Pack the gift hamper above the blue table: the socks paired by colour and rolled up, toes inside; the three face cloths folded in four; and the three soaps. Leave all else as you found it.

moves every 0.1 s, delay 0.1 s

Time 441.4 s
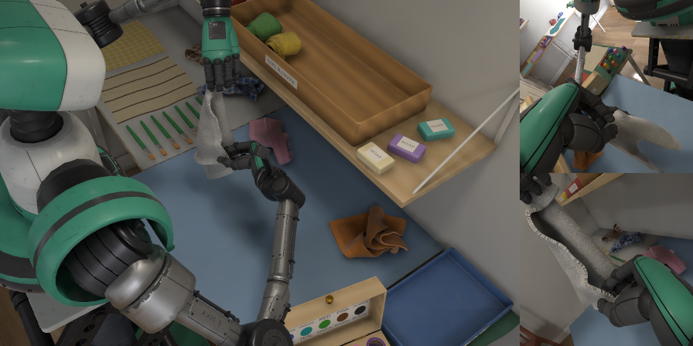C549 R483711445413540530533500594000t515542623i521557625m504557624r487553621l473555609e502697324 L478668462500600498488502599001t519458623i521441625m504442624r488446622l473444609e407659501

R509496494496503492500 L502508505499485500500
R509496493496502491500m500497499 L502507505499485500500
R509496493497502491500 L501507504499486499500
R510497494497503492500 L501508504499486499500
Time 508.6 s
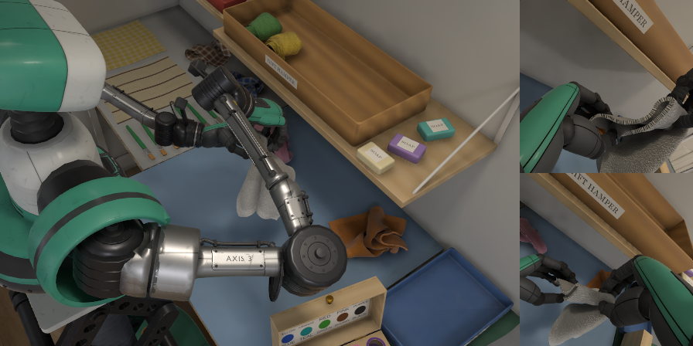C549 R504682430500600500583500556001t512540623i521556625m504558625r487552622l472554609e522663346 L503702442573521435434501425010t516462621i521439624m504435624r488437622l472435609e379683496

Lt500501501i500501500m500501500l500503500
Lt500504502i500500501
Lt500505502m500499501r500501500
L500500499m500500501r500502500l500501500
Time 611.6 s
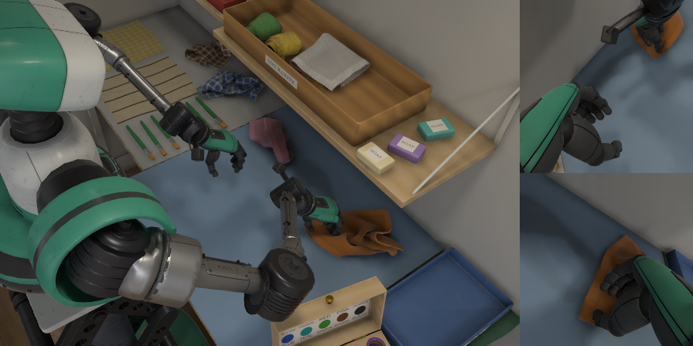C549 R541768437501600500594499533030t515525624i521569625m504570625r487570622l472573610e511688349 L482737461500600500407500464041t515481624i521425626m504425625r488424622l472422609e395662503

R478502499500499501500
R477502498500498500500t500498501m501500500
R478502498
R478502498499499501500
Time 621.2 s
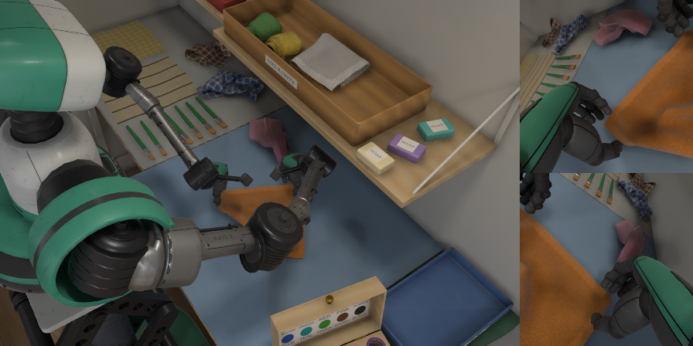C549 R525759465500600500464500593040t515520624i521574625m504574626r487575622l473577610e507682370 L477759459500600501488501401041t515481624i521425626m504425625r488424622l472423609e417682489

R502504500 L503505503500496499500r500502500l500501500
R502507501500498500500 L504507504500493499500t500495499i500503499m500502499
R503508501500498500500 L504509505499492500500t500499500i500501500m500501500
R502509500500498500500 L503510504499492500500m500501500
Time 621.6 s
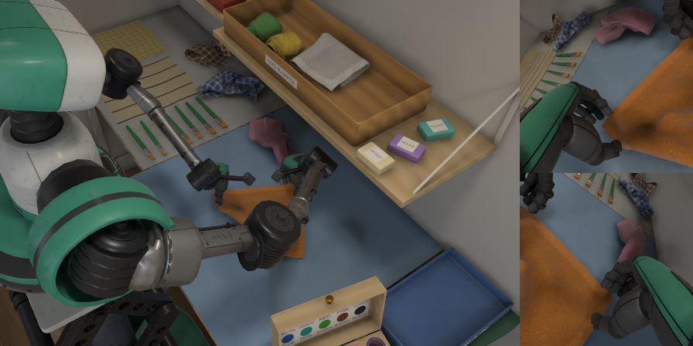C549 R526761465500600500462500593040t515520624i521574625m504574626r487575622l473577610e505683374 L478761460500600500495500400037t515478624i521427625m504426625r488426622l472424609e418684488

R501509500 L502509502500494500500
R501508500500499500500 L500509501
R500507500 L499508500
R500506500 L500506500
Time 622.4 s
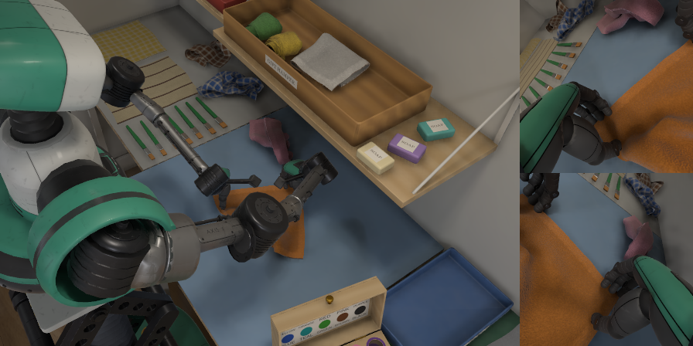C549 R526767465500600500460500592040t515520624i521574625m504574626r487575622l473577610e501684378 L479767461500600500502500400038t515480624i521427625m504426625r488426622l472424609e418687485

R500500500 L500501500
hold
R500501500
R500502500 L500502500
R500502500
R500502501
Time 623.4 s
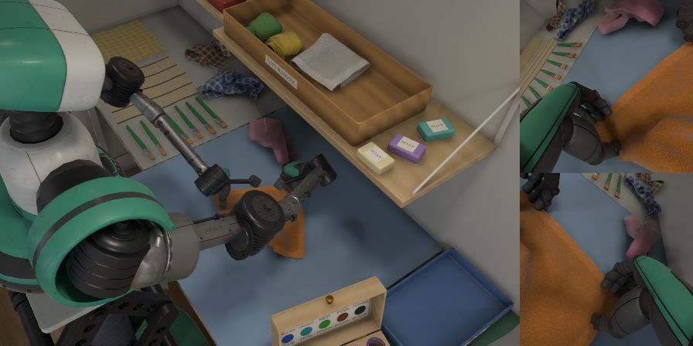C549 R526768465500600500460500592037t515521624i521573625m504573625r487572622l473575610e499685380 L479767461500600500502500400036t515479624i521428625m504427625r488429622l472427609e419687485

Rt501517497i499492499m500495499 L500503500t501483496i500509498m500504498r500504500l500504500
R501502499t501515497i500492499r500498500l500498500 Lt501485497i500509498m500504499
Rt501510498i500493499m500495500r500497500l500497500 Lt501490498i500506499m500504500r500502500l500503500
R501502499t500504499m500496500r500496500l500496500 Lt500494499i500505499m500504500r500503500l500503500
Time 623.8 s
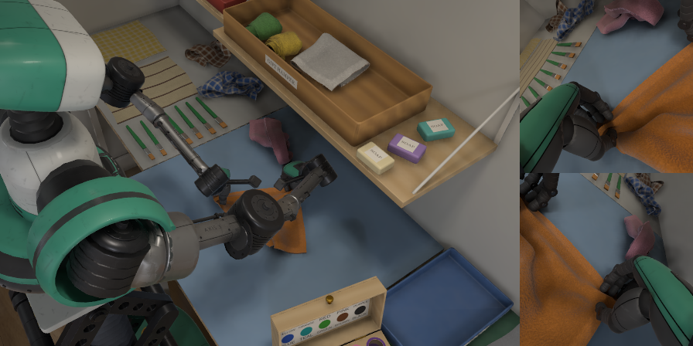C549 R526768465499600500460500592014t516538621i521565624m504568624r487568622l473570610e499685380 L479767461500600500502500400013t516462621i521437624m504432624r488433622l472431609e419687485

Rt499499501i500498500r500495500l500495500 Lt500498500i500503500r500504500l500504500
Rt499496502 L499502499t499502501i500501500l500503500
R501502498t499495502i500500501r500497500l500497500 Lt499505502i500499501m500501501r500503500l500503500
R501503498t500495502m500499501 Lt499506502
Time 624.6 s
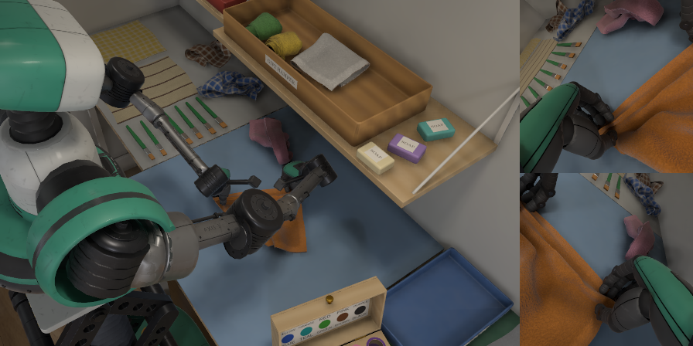C549 R526768465499600500460499592016t515533623i521564625m504564625r487561622l473563610e499685381 L479767461500600500502500400014t515466623i521439624m504435624r488439622l472437609e419687485

R501503498t500493501i500504501m500503501r500507500l500506500 Lt500506502i500496501r500495500l500495500
R501502498i500504500l500505500 L500502500t500506502i500496501
Rt500495501i500504500m500503501 Lt500506501i500495501
Rt500498501i500501501m500500501r500498500l500499500 L499503500t500502501i500499501m500501501r500501500l500502500
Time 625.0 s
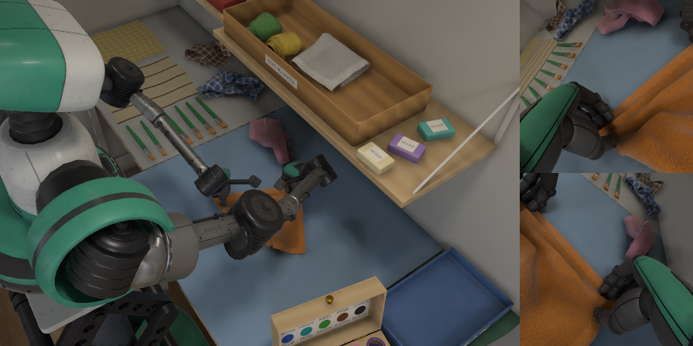C549 R526768465500600500461500592024t515528624i521566625m504566625r487568622l473569610e499685380 L479767461500600500502500400019t515470624i521436625m504435625r488434622l472432609e419687485

Rt500501500i500501500m500501500r500497500 Lt500495499i500501500r500506500l500506500
Rt500507499i500497500m500499500r500494500l500494500 Lt501488497i500505499m500502499
Rt501513497i500495498m500497499r500495500 L499503500t501484496i500508498m500503499
Rt501514496i500493498 Lt501488496m500503499
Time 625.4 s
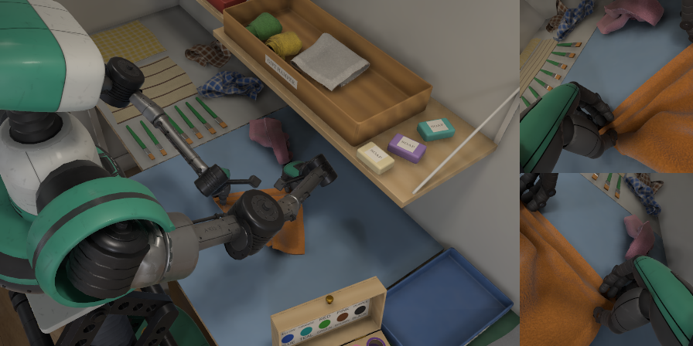C549 R526768465500600500460500592016t515533623i521564625m504565625r487562622l473564610e499685380 L479767461500600500502500400007t516460622i521440624m504437624r488440622l472438609e418687485

R501503499t501513496i500493498m500496499l500498500 Lt501492497i499505498m500503499r500501500l500501500
Rr500499500 Lt501493497i499505498m500503499r500502500l500502500
Ri499495499r500499500
Rt500505498m500497500r500498500l499498500 Li500505499
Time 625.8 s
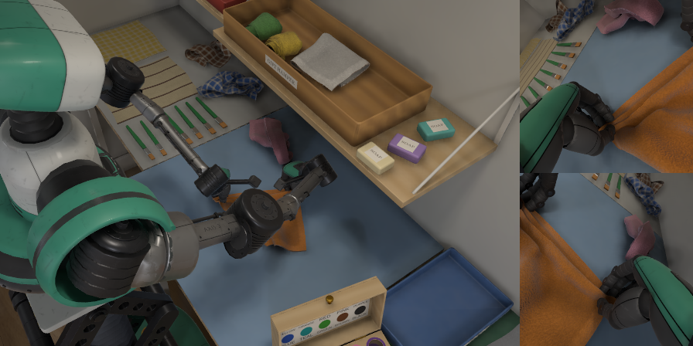C549 R526768465499600500460500592004t516542621i521561624m504562624r487560622l473562610e499685381 L479767461500600500502500400003t516457621i521441624m504439624r488442622l472440609e418687485

Rt500506498i500495499 L499503499m500502500
R501503499i500494499
Rm500497500r500499500 Lt501493498i500506499
Rt500507498r500499500l500499500 Lm500503500r500501500l500501500
Ri500494498m500497499r500498500l500498500
R502503498t500508497 L500503499t500491497i499507498m500503499r500502500l500502500
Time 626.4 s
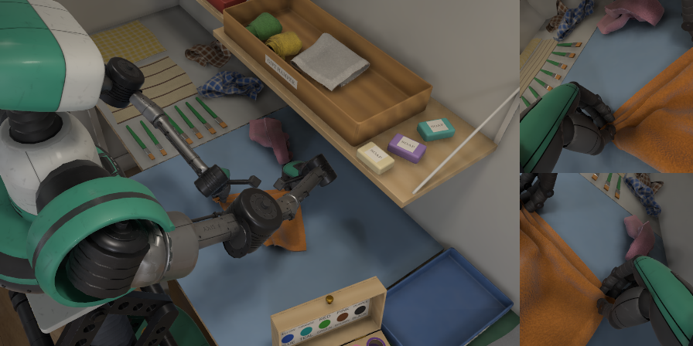C549 R526768465499600500460499592003t516542622i521560624m504560624r487558622l472560610e499685381 L479767461500600501502501400002t516458622i521441625m504440624r488443622l472441609e418687485

Lm500503499
hold
R501502498 Lm500503499
Rt500508497i499493498 L499502499
R502503498
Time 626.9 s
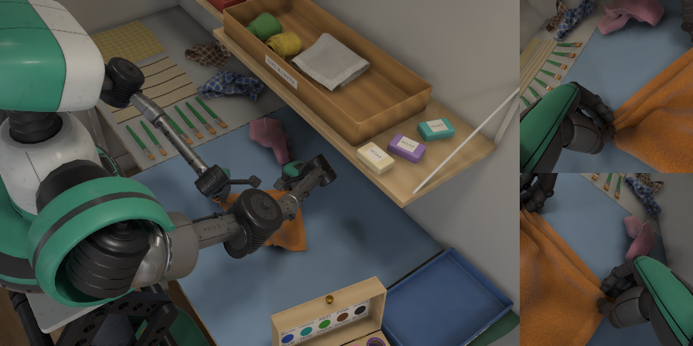C549 R526768465499600500460500592003t516542622i521560624m504560624r487557622l472559610e499685381 L479767461500600500502500400002t516457622i521441625m504440624r488444622l472442609e419687485

hold
L499503500
hold
Rm501497499 Lt501491496
Lm500503499r500501500
hold
R502500498500501499500 L499500499
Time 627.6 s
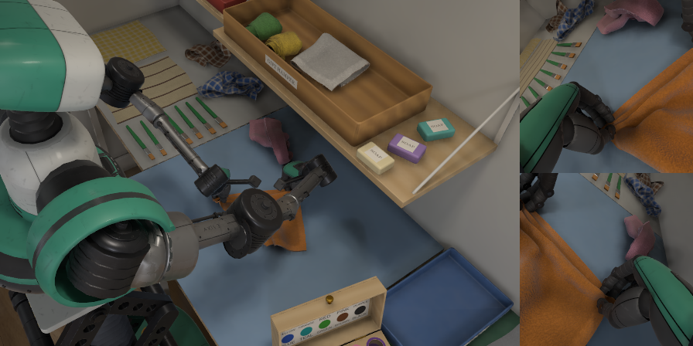C549 R526768465499600500460499592003t516542622i521560624m504560624r487557622l472559610e499685381 L479767461500600500502500400002t516457622i521441625m504440624r488445622l472442609e418687485

R501497497500502499500 L499497499499501500500
R500492495499503500500 L498493498499502500500
R498487493499503500500 L497490498500503500500t501491497
R496485492500503500500 L496488498500504501500i500508498
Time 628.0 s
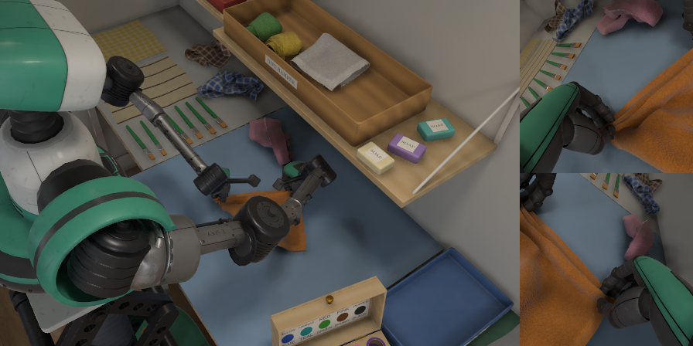C549 R526766464500600500463500593003t516542622i521559625m504560624r487557622l472559610e504685373 L479765461500600499500499400001t516457622i521441625m504441624r488445622l472442609e417686486

R495486490500504499500 L496487497500504501500l500501500
R495487488500506500500 L496487497500506500500t501490496i500508497m501504499
R494488486500508500500 L495488497500508500500r500501500
R492488483500510500500 L493489496500510500500i499508497
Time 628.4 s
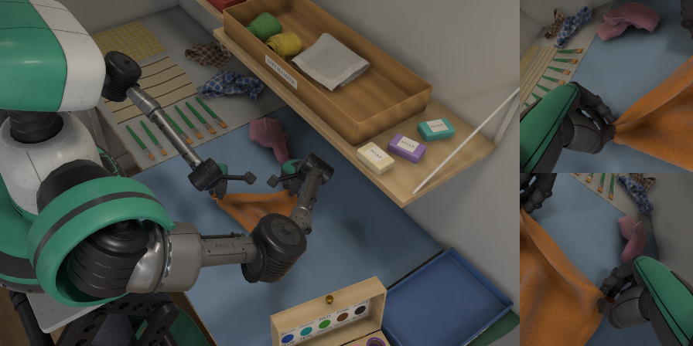C549 R524761460501600500469500595003t516542622i521559624m504560624r487557622l472559610e509684364 L477760460500600500494500400001t516457622i521442625m504441624r488445622l472443609e416685488

R489488480500511500500m500496499 L490489496500512500500
R487489477500512501500e513487467 L489489496500513500500m500503499e491488511
R485489475500512501500r500499500 L489489496500512500500
R486487475500512501500l500499500 L490488496500512500500
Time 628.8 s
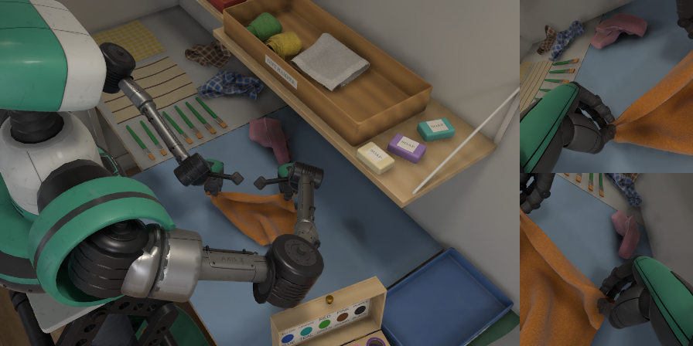C549 R520755451501600500486500599003t515542622i521559624m504560625r487557622l472559610e517678347 L473755458500600500475500403000t517457622i520441625m504442625r488446622l472443609e412679493

R486487476500512501500 L491487496499512500500
R487486478500512501500 L493486497499513500500
R486485479499513500500 L495484497500513500500
R487483480499513500500 L496483497500513500500
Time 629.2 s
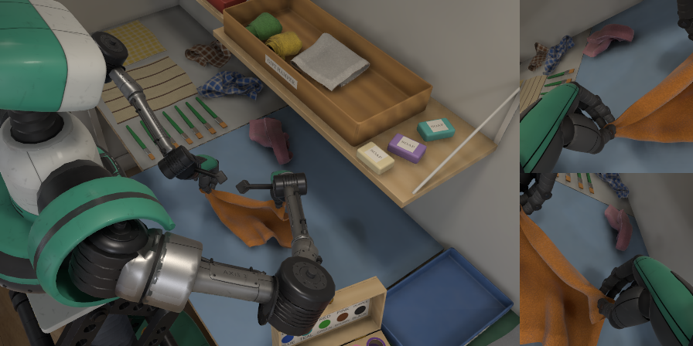C549 R515750442501600500501500600003t515542622i521559624m504560625r487556622l472558610e518676337 L470750457500600499460499408000t517457622i520441625m504442625r488446622l472443609e408676496

R487482480500513500500t502509497 L496482497500513500500
R488481480500513501500 L496481498500513500500e490483508
R487480481500513501500 L496480499500514500500
R488479482500513500500i500493498 L498479499500514500500
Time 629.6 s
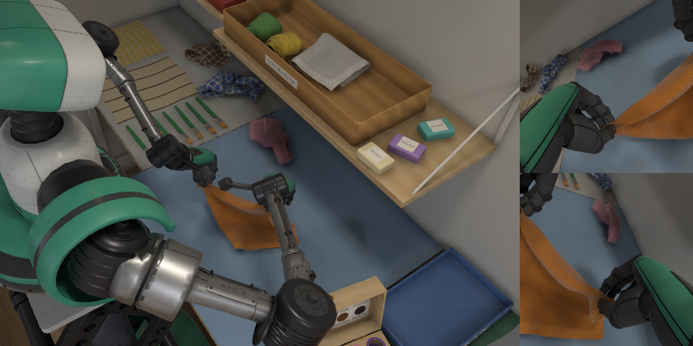C549 R509742433500600500522500597003t515542622i521559625m504560625r487556622l472558610e516675325 L468742455500600500441500419000t517457622i520441625m504442624r488446622l472443609e402668500

R488479483500513500500t502509497 L499479499500513500500
R489478484499513500500 L500478500500513500500
R490477485499512500500m500495499r500499500l500499500 L502476501500513500500l501501500
R490476485500512500500 L503475500499512500500
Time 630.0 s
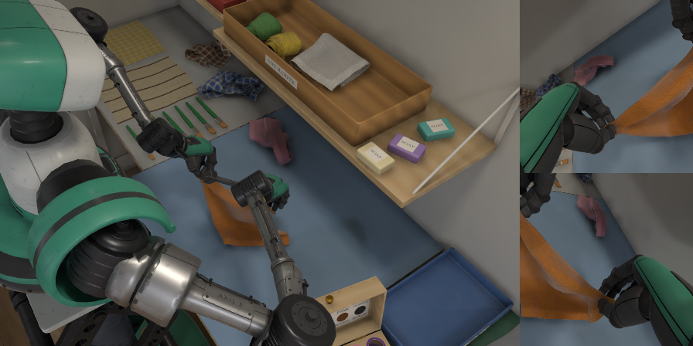C549 R505734426501600500538500592003t515542622i521559625m504560625r487556622l472558610e516674321 L468734455500600500428500431000t517457622i520441625m504442624r488446622l472443609e397664502

R490475486500512500500i499492497 L504475500499512500500
R491475488499512500500t502510497m500495498e503492499 L506475500500512500500e490483504
R493475490499512500500 L506474501500512500500e489483503
R494475491500510500500i500492498 L505475501500511500500e489486502
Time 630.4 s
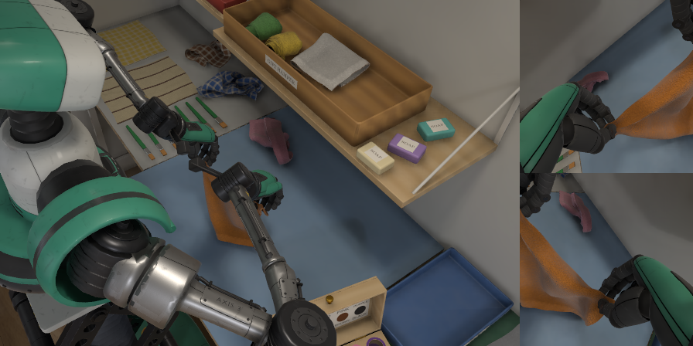C549 R501722420501600500556500583002t514542622i521559625m504560626r487555622l472557610e516671318 L470722455500600500415500447000t517457622i520441625m504443624r488446622l473444609e391655504

R494477493500508500500t503510496r500499500l500499500 L505477501500509500500e491487502
R496481495499506500500m501494498 L504481501500507500500
R498487497499504500500t503511496i499491497r500499500 L503486501500505500500
R499493499 L502493500500503500500
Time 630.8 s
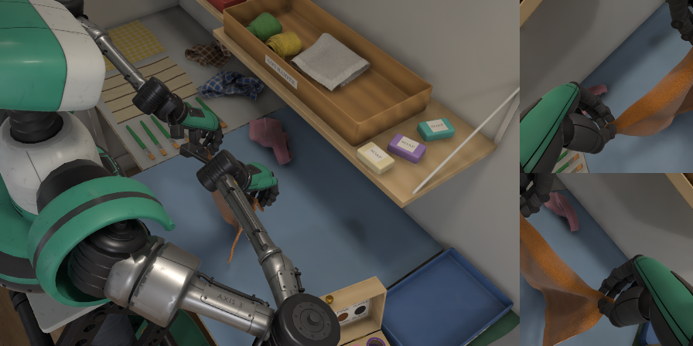C549 R499713417501600500565500576002t514542622i521558625m504560626r487554622l472556610e517669320 L472713456500600500409499458000t518457622i520441625m504443624r488446622l473444609e388651505

Rl500499500 L501498500
Rm500494497r500499500
hold
hold
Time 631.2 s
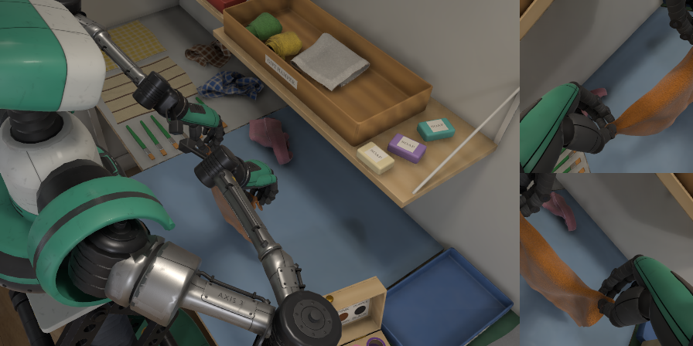C549 R498712417501600500565500576002t514542623i521558625m504560626r487553622l472555610e517669320 L472712456500600500409500459000t518457622i520441625m504443624r488446622l473444609e388651505

hold
hold
hold
hold
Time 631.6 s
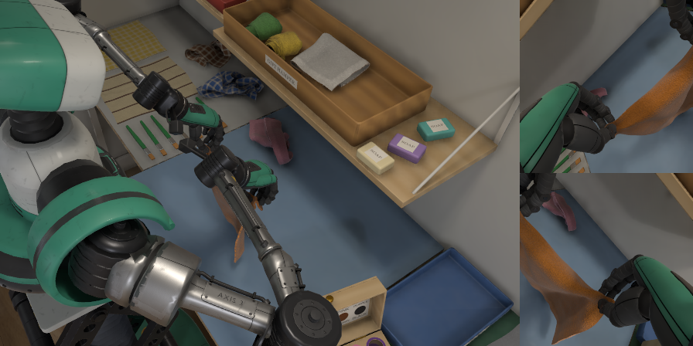C549 R498712417501600499565500576002t514542623i521558625m504560626r487553622l472555610e517669320 L472712456500600500409500459000t518457622i520441625m504443624r488446622l473444609e388651505

hold
hold
hold
hold
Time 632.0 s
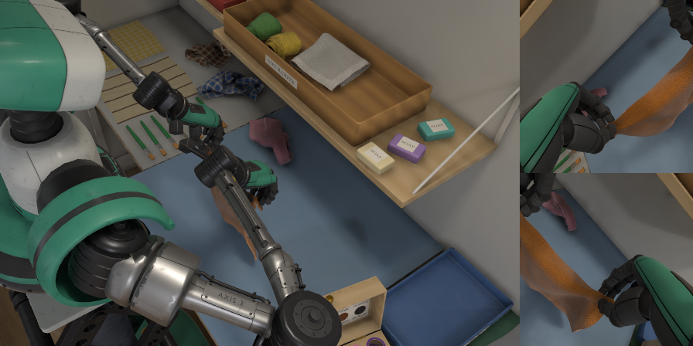C549 R498712417501600499565500576002t514542623i521558625m504560626r487553622l472555610e517669320 L472712456500600500409499459000t518457622i520441625m504443624r488446622l473444609e388651505

R500499500 L499499500
R500498499 L499498501
L499498502
R501498499500501501500 L499498502
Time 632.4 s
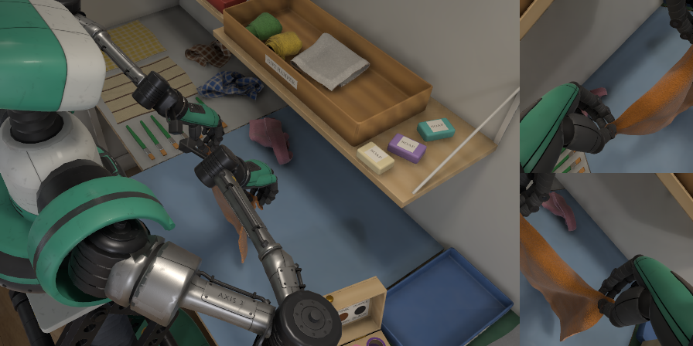C549 R499712417501600499565500576002t514542623i521558625m504560626r487553622l472555610e517669320 L472712456500600500409499459000t518457622i520441625m504443624r488446622l473444609e387651505

R501497499 L499498501
R501497498 L499497501
R501497498 L499497502
R501497498501500500500 L499498502
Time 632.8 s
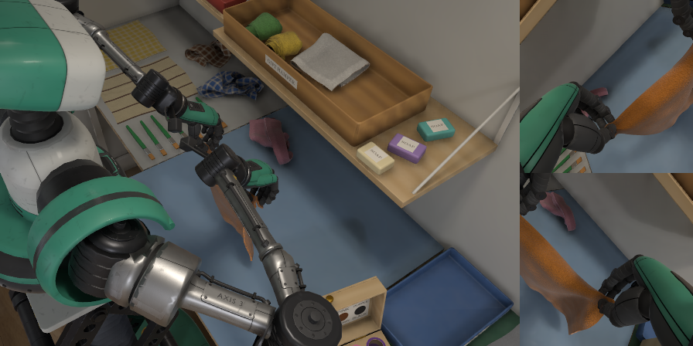C549 R499711416500600499566501575002t514542623i521558625m504560626r487553622l472555610e517669319 L472711457500600500409499459000t518457622i520441625m504443624r488446622l473444609e386651505

L499499502
R501499499
L500499501
hold
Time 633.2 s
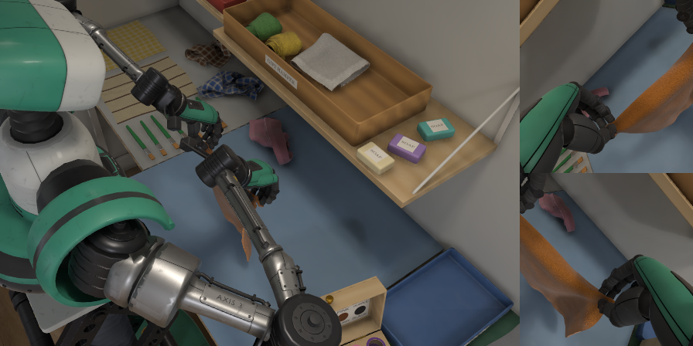C549 R499710416500600500566500575002t514542623i521558625m504560626r487553622l472555610e517668318 L471710457500600500409500459000t518457622i520441625m504443624r488446622l473444609e385650505

hold
hold
hold
hold
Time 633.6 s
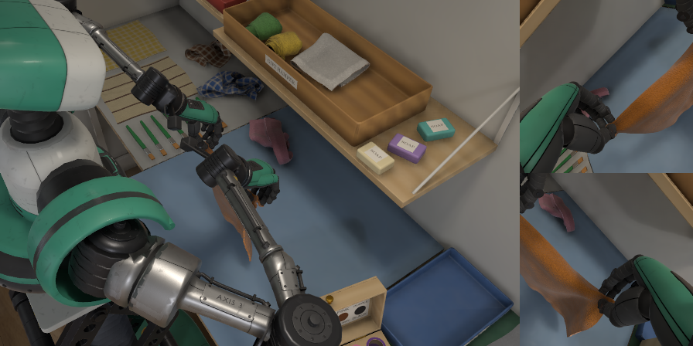C549 R499710416500600500566500575002t514542623i521558625m504560626r487553622l472555610e517668318 L471710457500600500409500459000t518457622i520441625m504443624r488446622l473444609e385650505

hold
hold
hold
hold
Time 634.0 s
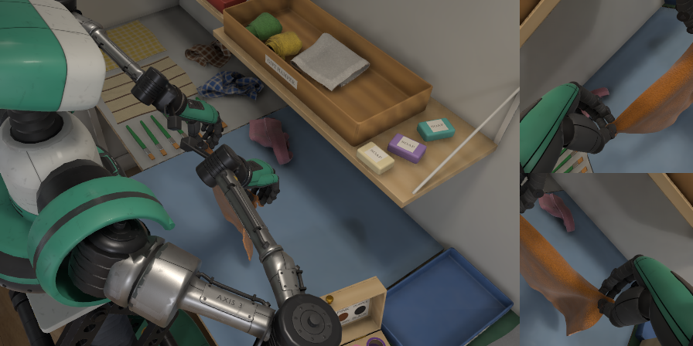C549 R499710416500600500566500575002t514542623i521558625m504560626r487553622l472555610e517668318 L471710457500600500409500459000t518457622i520441625m504443624r488446622l473444609e385650505

hold
hold
hold
hold
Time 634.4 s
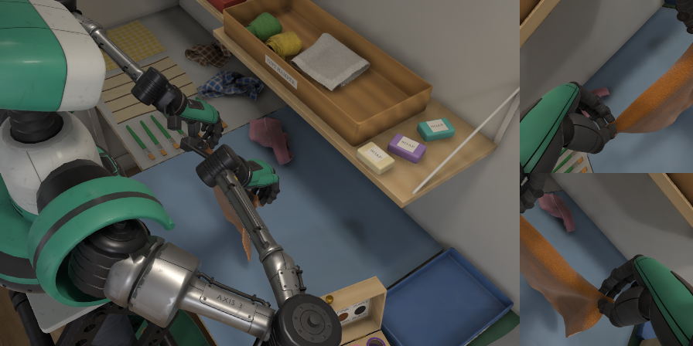C549 R499710416500600500566500575002t514542623i521558625m504560626r487553622l472555610e517668318 L471710457500600500409500459000t518457622i520441625m504443624r488446622l473444609e385650505

hold
hold
L500499500500497500500
R500500499499499500500 L500499500500493500500
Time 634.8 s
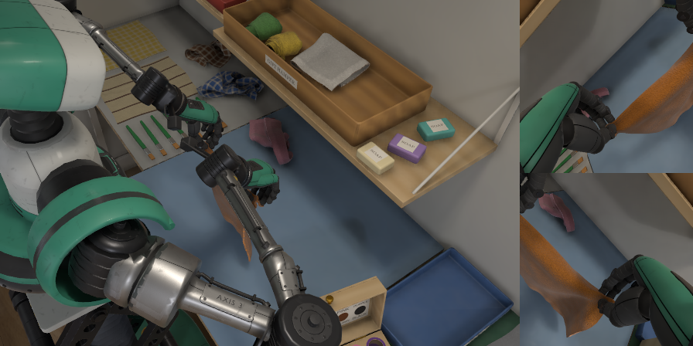C549 R499710416500600500566500575002t514542623i521558625m504560626r487553622l472555610e517668318 L471710457500600500409500459000t518457622i520441625m504443624r488446622l473444609e386650505

R500499500499498500500 L499499500500488500500
R501499500500497500500 L499499500501485499500
R501499500500497500500 L500499500501484499500
R500500499500497500500 L500499500500484500500
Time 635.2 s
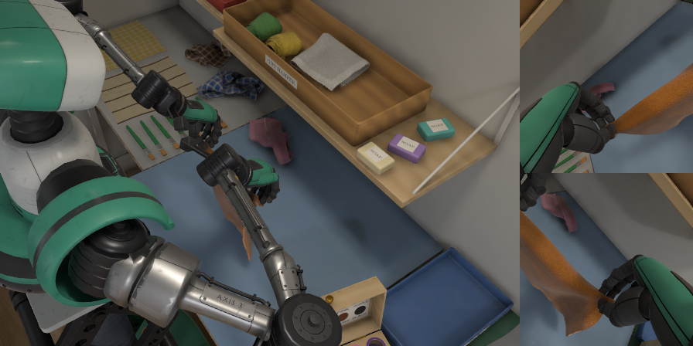C549 R499710416500600500564500577002t514542623i521558625m504560626r487553622l472555610e517668318 L471710457501600500416500446000t517457622i520441625m504443624r488446622l473444609e390651505

R500499500500497500500 L500499500500484501500
R500499500500497500500 L500500501501483500500e523498497
R501499500500498500500 L501500500501483500500
R501500500499498500500 L501499500500484500500
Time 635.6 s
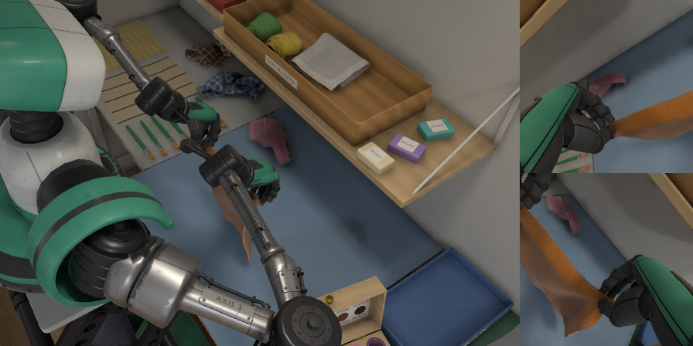C549 R499710416500600500560500580002t514542623i521558625m504560626r487553622l472555610e517667317 L471710457501600500432501427000t517457622i520442625m504442625r488446622l473444609e398652504

R501499500 L501499500500484501500
R500499500500500500500 L500499501500484501500
R500499500 L500499501500484500500
R501499500500501500500 L500499500500484500500e517498495
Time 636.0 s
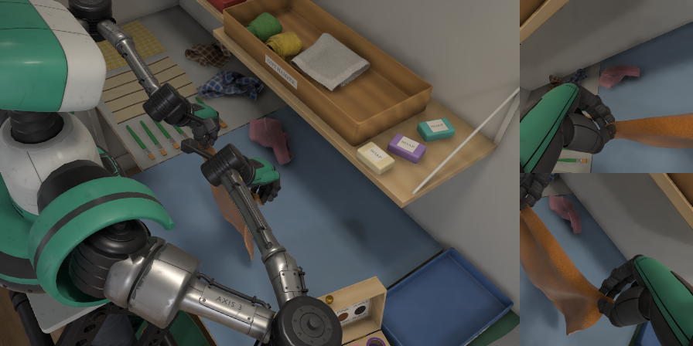C549 R499709416499600500559501581002t514542623i521558625m504560626r487553622l472555610e517667317 L472709457501600500453500412000t516457622i520442625m504442625r488446622l473444609e408653502

L500500500500483500500e519490494
R501499500500502500500 L500499501501483500500e518488494
L501499501501484500500e516490494
Rm500494498 L501499501500485501500e515488494
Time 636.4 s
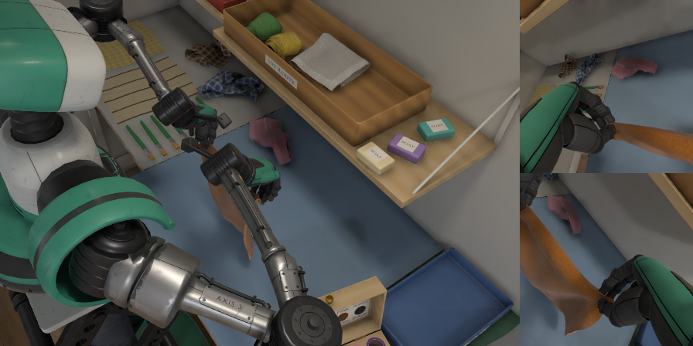C549 R500709417499600500561501579002t515542623i521558625m504560626r487553622l472555610e517667317 L472709457501600500476501403000t516457622i520442625m504442625r488446622l473444609e416649499

R500500500500501499500 L500500501500487501500
L499500500500490500500e509494495
L500499500
R500499500
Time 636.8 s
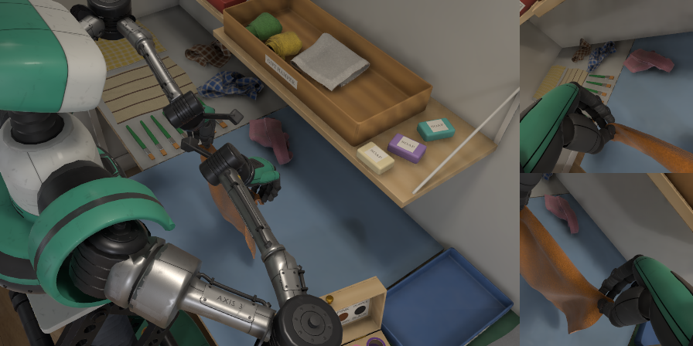C549 R500709417500600500561500579002t515542623i521558625m504559626r487553622l472555610e517667318 L472709457501600501493501400000t516457622i520442625m504442625r488446622l473444609e419646497

hold
hold
hold
hold
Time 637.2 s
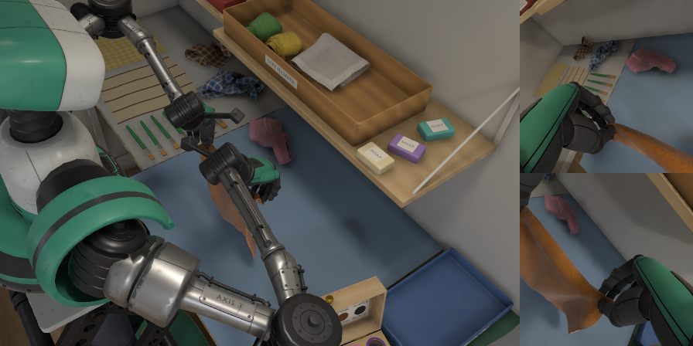C549 R500709417500600500562500579002t515542623i521558625m504559626r487553622l472555610e517667318 L472709457501600500493501400000t516457622i520442625m504442625r488446622l473444609e419646497

L499500501500500500500
hold
hold
hold
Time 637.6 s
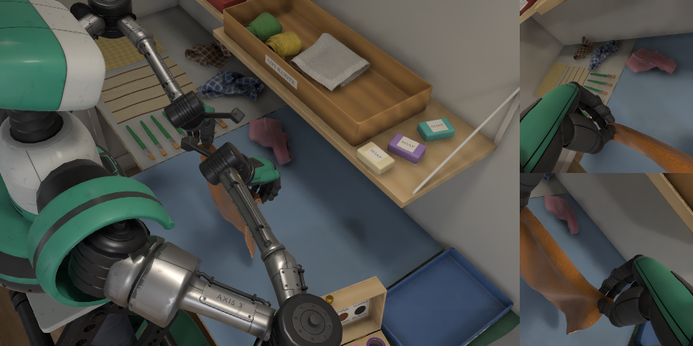C549 R500709417500600500561500579002t515542623i521558625m504559626r487553622l472555610e517667318 L472709457501600501493501400000t516457622i520442625m504442625r488446622l473444609e419646497

hold
hold
hold
hold
R512500508 L512500508e502488499
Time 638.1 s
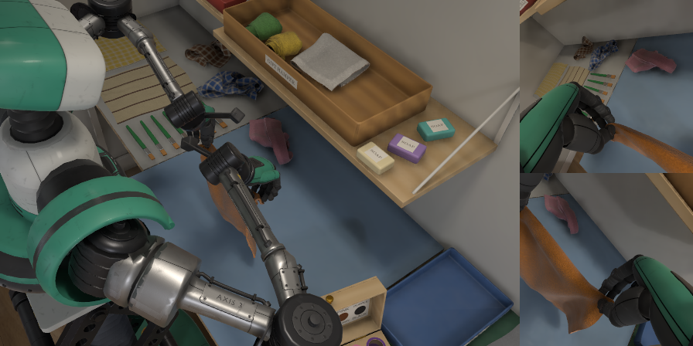C549 R500709417500600500561500579002t515542623i521558625m504559626r487553622l472555610e517667318 L472709457501600501493501400000t516457622i520442625m504442625r488446622l473444609e419646497

R524500517 L524500516e505478496
R533498522 L533498522e507477494
R533495522 L534495522e505484495
R521498514 L522497515
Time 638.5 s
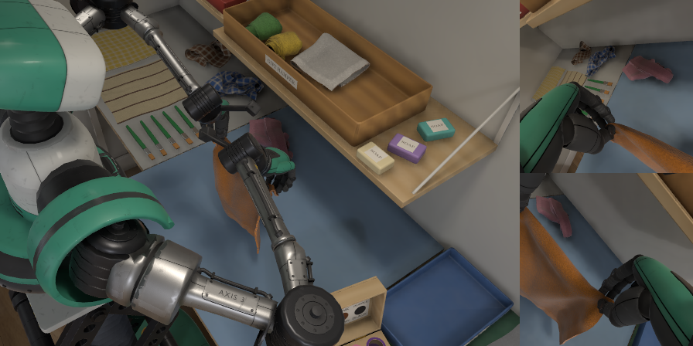C549 R511709425500600499562501579002t515542623i521558625m504559626r487553622l472555610e519667323 L484709465500600500493500400000t516457622i520442625m504442625r488446622l473444609e422639495

R504497503 L504497503
R475499482 L474499483
R454496468 L453495469
R463496475 L462496476500500500500e496485499
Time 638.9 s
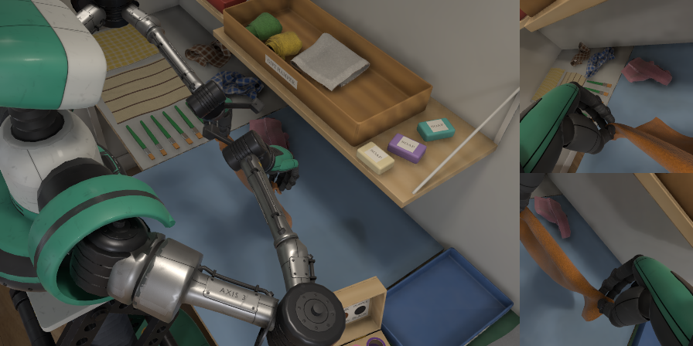C549 R504708420500600500562500579002t515542623i521558625m504559626r487553622l472555610e518667319 L477707460501600500493500400000t516457622i520442625m504442625r488446622l473444609e420639496

R489498492e500499498 L489499493e501483497
R525502516e504497509 L525502517e504493497
R548503532e505497517 L548504532e506501497
R539503526 L538504527
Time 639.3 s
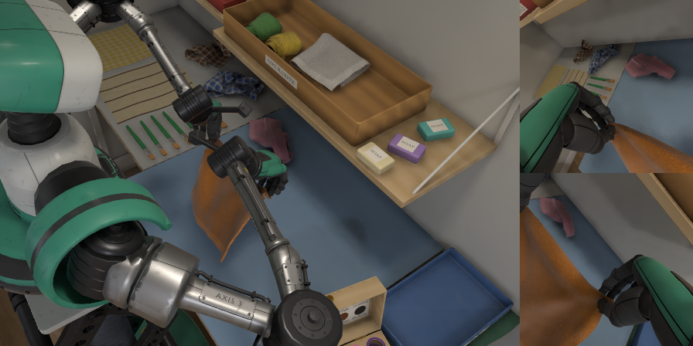C549 R506708421500600500562500579002t515542623i521558625m504559626r487553622l472555610e518667320 L479707461501600500493500400000t516457622i520442625m504442625r488446622l473444609e421635495

R512500508 L511501509
R475498483 L475498484
R453497467 L452496468e493497503
R462498474 L462497475e496497501
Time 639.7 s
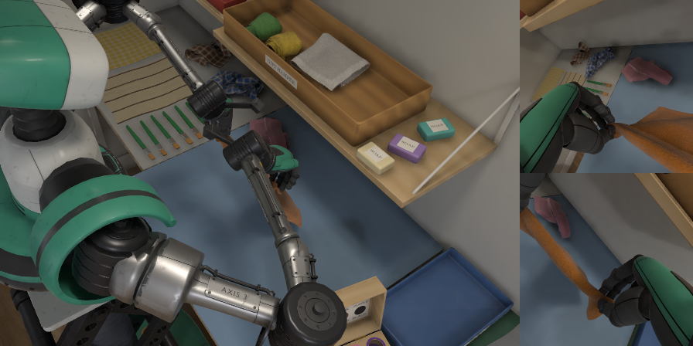C549 R506708422500600500561500579002t515542623i521558625m504559626r487553622l472555610e519667322 L479708462500600500493500400000t516457622i520442625m504442625r488446622l473444609e422635495

R486501490e499499495 L485500491e499501501
R502504501 L501505501e501503500
R507504505 L506505504
hold
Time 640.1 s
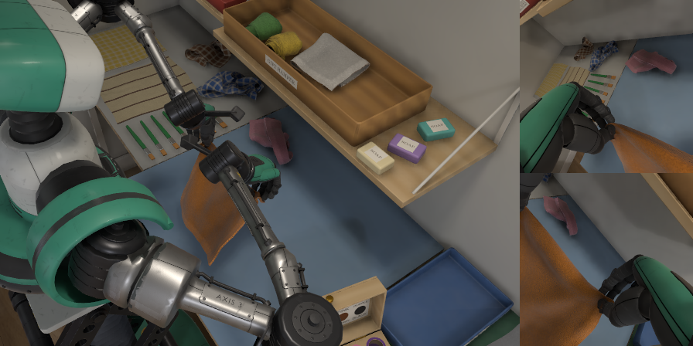C549 R501709418500600500562500579002t515542623i521558625m504559626r487553622l472555610e517667318 L473709458501600500493500400000t516457622i520442625m504442625r488446622l473444609e421635495

L501500501
hold
hold
hold
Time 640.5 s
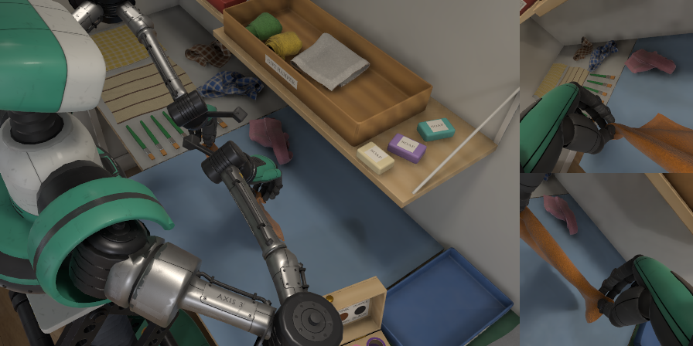C549 R500709418500600500562500579002t515542623i521558625m504559626r487553622l472555610e518667319 L473709458501600500493500400000t516457622i520442625m504442625r488446622l473444609e421635495

hold
hold
hold
hold
